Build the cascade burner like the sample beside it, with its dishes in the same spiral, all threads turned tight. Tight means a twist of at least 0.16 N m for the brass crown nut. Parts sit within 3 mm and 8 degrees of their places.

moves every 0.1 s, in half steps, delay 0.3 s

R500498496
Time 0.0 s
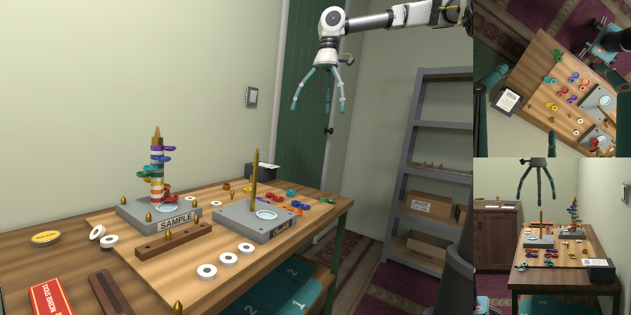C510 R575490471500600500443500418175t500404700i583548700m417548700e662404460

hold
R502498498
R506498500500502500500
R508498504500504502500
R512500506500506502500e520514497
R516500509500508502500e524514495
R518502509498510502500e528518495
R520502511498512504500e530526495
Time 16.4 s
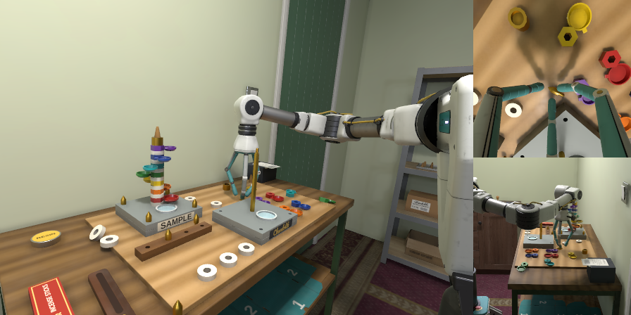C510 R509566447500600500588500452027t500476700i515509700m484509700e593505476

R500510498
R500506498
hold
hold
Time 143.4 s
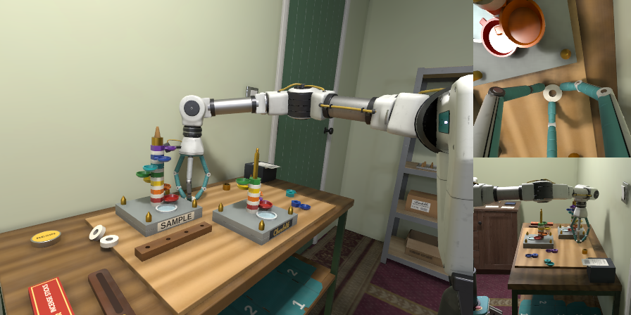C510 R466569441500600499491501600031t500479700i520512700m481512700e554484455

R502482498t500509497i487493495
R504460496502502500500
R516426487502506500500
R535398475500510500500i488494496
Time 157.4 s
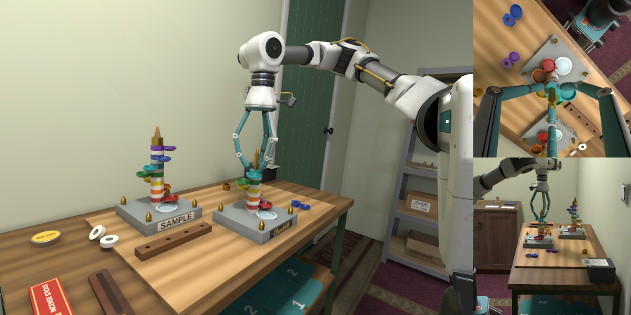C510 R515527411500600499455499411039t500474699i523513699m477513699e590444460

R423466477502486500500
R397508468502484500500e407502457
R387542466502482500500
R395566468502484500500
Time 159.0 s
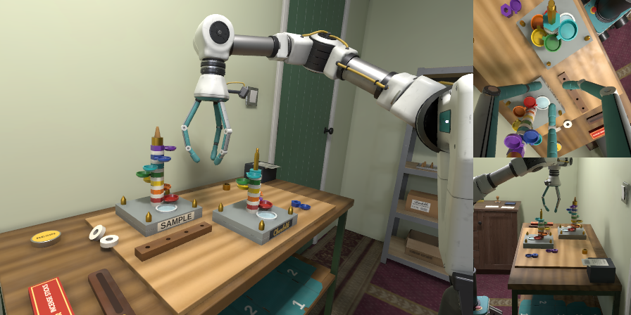C510 R484527402500600500474500403045t500471699i525514699m475515699e561447445

B500558499
B500562500
B500562500
B500557500
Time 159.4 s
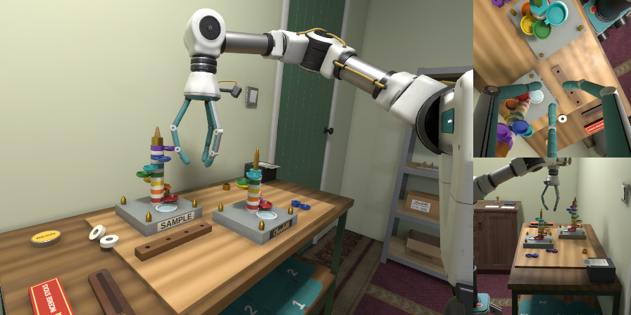C510 R476527390500600500474500403045t500471699i525514699m475515699e549447429

B500550500
B500540500
B500528500
B500514500
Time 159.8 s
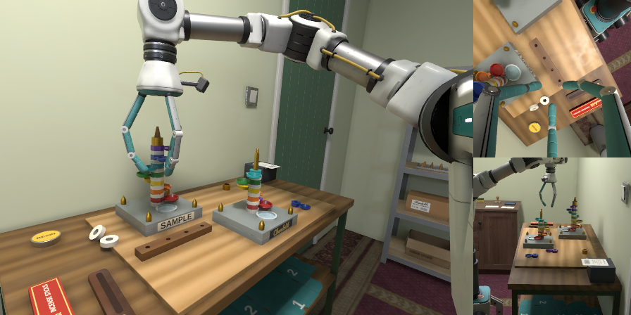C510 R460527367501600501474501403045t500471699i525514699m475515699e536447409

hold
hold
hold
hold
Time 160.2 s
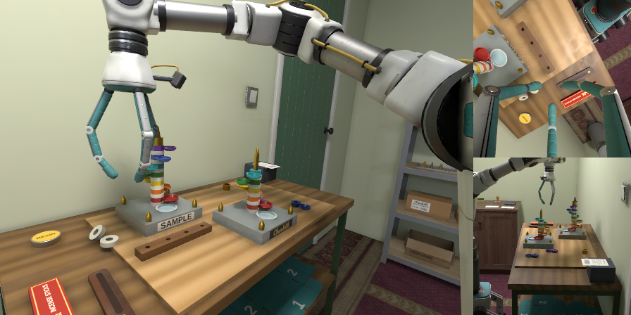C510 R454527359501600501474501403045t500471699i525514699m475515699e533448404

hold
hold
hold
hold
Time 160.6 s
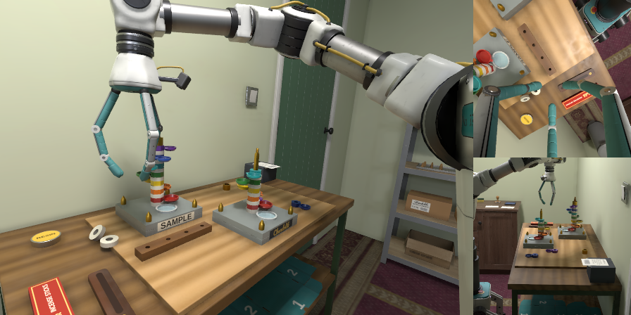C510 R455527361500600500474500403045t500471699i525514699m475515699e533448404

hold
R494512502
R486528508
R469556517
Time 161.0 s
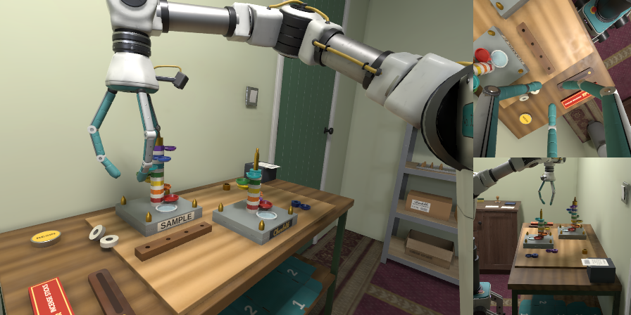C510 R455527360500600500474500403045t500471699i525514699m475515699e532448404

R455580528
R445602534
R441612538
R441612536
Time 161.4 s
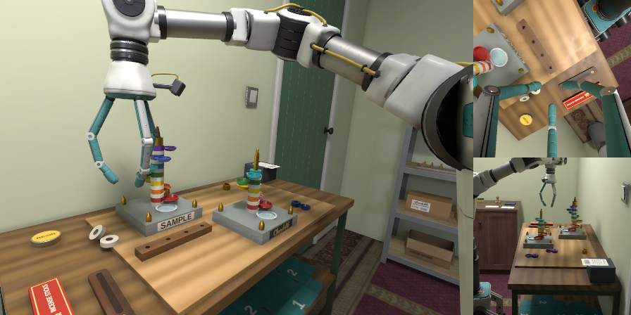C510 R451533362500600500474500404045t500471699i525514699m475515699e529453404

R445602534
R457578527
R471554519
R486526508
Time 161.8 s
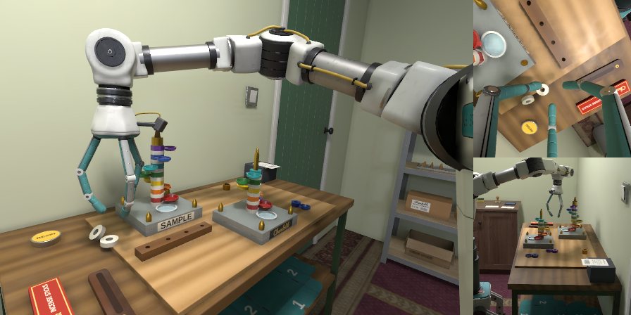C510 R441553369501600500474500404045t500471699i525514699m475515699e521466403

hold
hold
hold
R500506496
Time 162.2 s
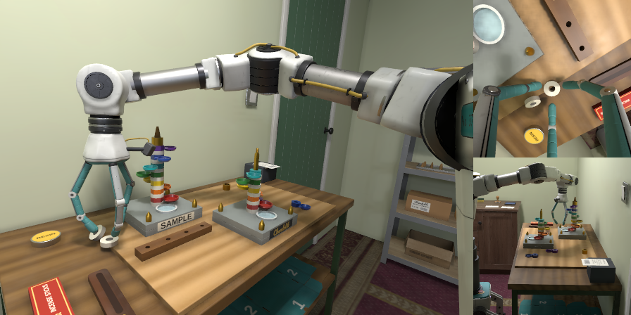C510 R436563373501600500474500403045t500471699i525514699m475515699e518471402

R500514496500498502500
R500522496
R502522498
R502522496
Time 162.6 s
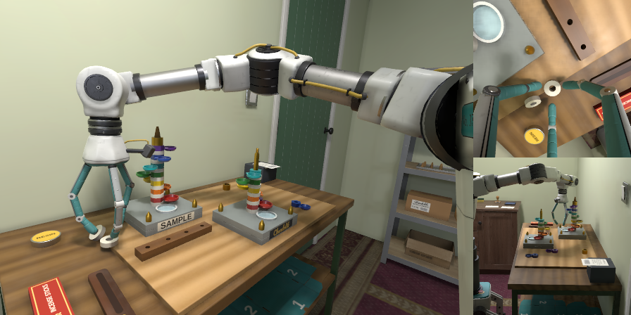C510 R435564372500600500474500403045t500471699i525514699m475515699e518471402

R502520496
R500514496
hold
hold
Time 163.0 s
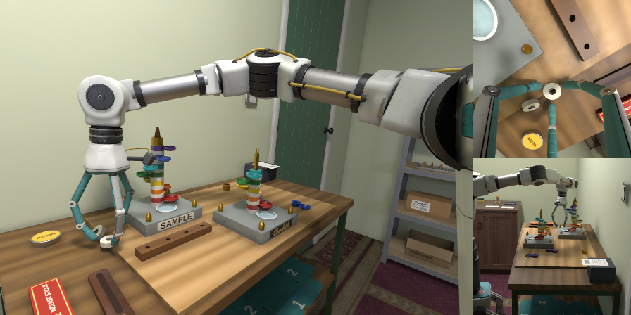C510 R435568372499600500475500403045t500471699i525514699m475515699e518473402

hold
Rt500502500i498499500m502499500
Rt500507500i493496500m507496500
Rt500511500i490494500m510494500
Rt500502500i499500500m501499500
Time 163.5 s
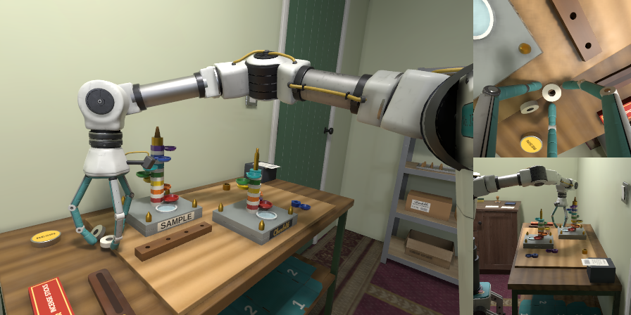C510 R435569372499600500475500403045t500471699i525514699m475515699e517474402

Rt500503499i495497498m506497498
Rt500507498i490494496m511494496
R502496498t500510497i486492495m514492495
R502482498t500510497i488493496m512493496
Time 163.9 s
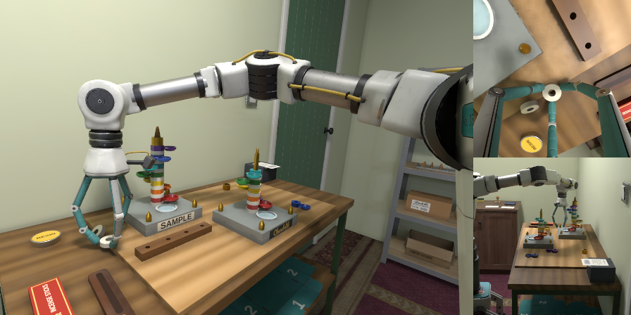C510 R435569372499600500475500403033t500477699i520511699m480512699e517474402

R506462500
R526432509500498500500
R549410520m511492496e549444530
R577400531500496500500
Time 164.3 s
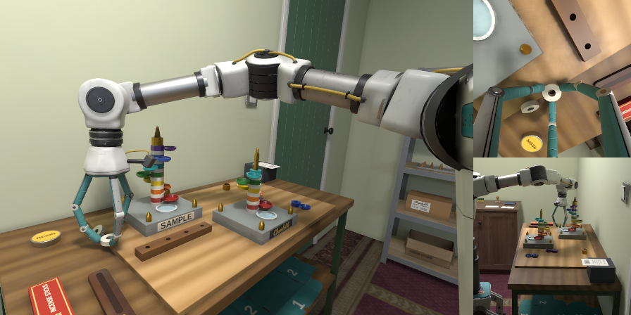C510 R436566372499600500475500403029t500479698i518511698m482511699e518472402

R595400539500494498500
R605406544500494498500
R608412546500492498500
R610416546500492498500
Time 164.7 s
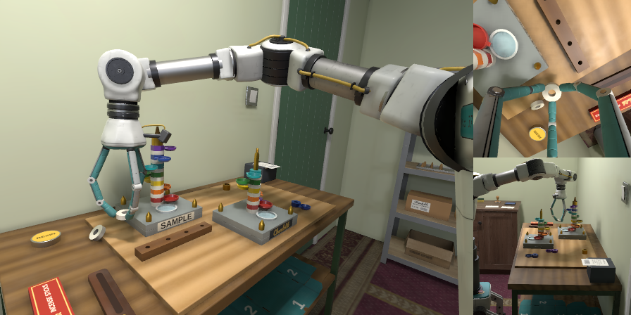C510 R447550378499600500477500403029t500479698i518511698m482511699e530461410

R612420548500492498500
R612420550500492498500
R612422550500492498500e617480534
R614424550500492498500e615486528
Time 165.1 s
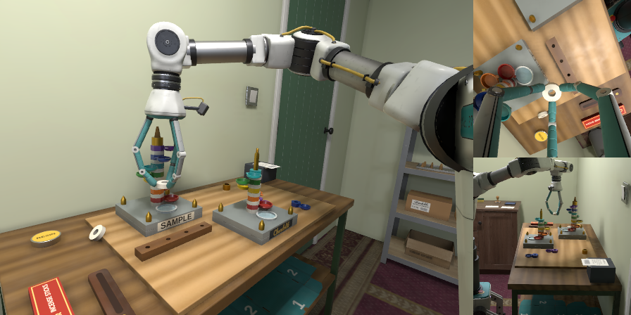C510 R466535387499600500481500402029t500479698i518511698m482511699e550454419

R614428550500492498500e619492524
R618432552500492498500
R618440554500494498500
R618456556500494496500
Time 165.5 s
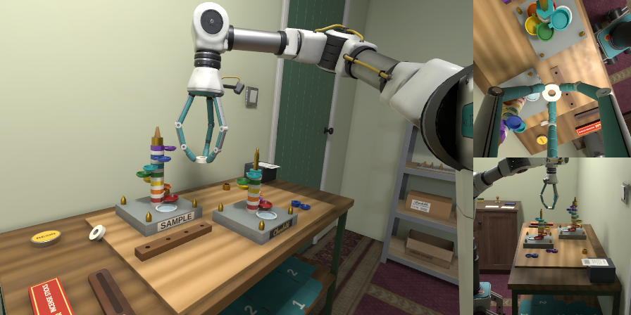C510 R487522397499600500486500401029t500479698i518511698m482511699e572451425

R612474554i489492496
R591492541500496498500
R563502526
R532504511
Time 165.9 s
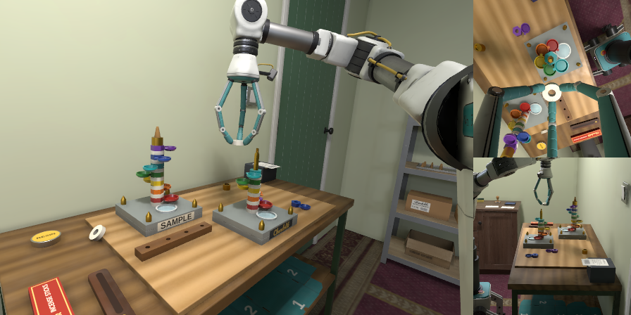C510 R508513407500600500490500400029t500479698i518511698m482511699e593455429

hold
hold
hold
hold
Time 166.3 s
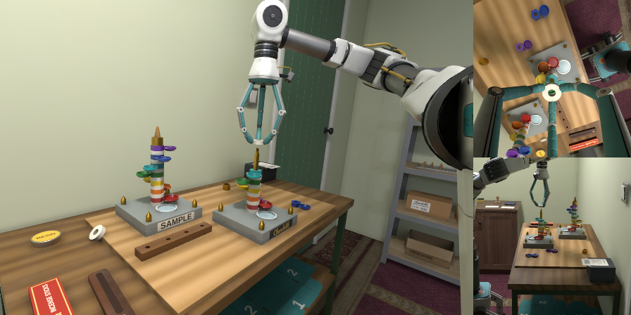C510 R516514411500600500491500400029t500479698i518510698m482511699e601459430

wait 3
R500506496
R500514496
R500524496e506504500
R500530496m510491496e504510502
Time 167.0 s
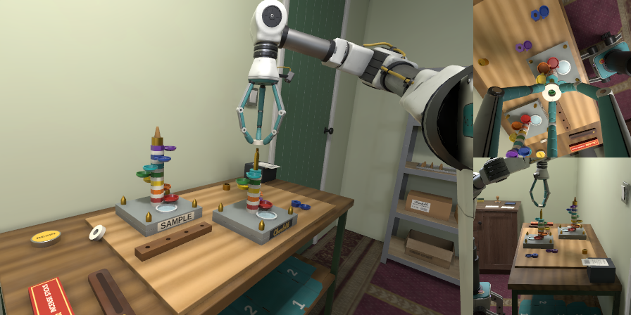C510 R516514411500600500491500400029t500479698i518510698m482511699e601459430

R500534496e506510502
R500540496e506520506
R500548498i490492497m511492496
R500552498
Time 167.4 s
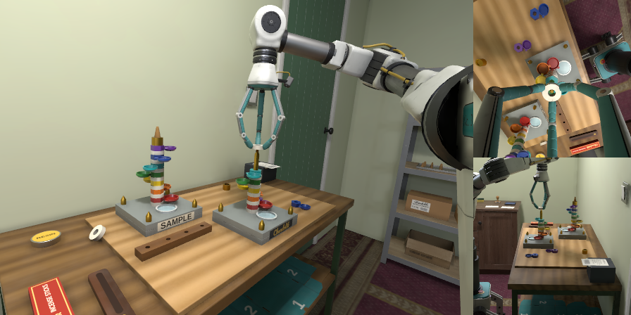C510 R516518411500600500491500400029t500478698i518510698m482510699e601460430

R500550496
R500540496
R500524496
hold
